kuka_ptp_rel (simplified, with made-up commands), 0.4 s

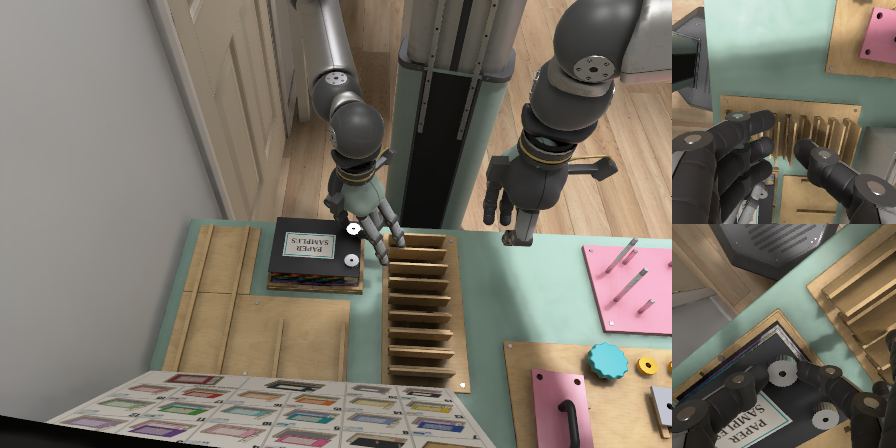R joints -19 8 -22 115 -12 -93 -32, 307 -112 65, 1 0 -100, 37 93 0, 19, tips 0 -20 145, 23 84 143, 0 17 146, -23 80 144. L joints 88 30 -112 127 -72 -16 17, 353 119 217, 1 0 -100, 98 20 1, 15, tips 0 17 145, 23 -16 147, 0 -15 147, -23 -16 147. Torso joints 913. Base. Camera 793 0 783, -55 -17 -82, -26 96 -2

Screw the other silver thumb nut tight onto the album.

R: PTP_REL {A1 1.80, A2 3.39, A3 -6.64, A4 -0.07, A5 19.26, A6 0.00, A7 36.15}
R: GRIP(4.7)
R: SET_thumb({thumb_x 0.0, thumb_y 1.3, thumb_z -0.5})
R: SET_index({index_x 0.0, index_y -3.1, index_z 1.6})
R: SET_ring({ring_x 0.0, ring_y -0.9, ring_z 0.3})
L: GRIP(14.7)
